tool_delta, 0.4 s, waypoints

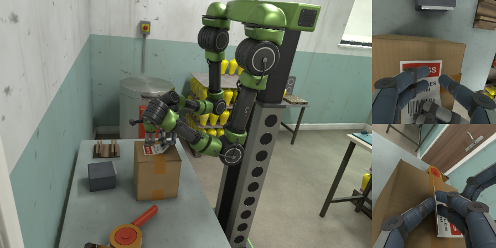R -30 557 997, -19 41 -89, -69 -70 -18, 0, tips 0 -5 145, 12 9 146, -12 8 146. L -106 540 982, -8 95 30, -24 -31 92, 13, tips 0 15 146, 12 -15 147, -12 -15 147. Base. Camera 785, 5 41 91, 99 -11 0

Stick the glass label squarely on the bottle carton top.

R499499500502500503501t500508496i500494498m500494497 L500499509500500500499t500500500i500500500m500500500 B500500500
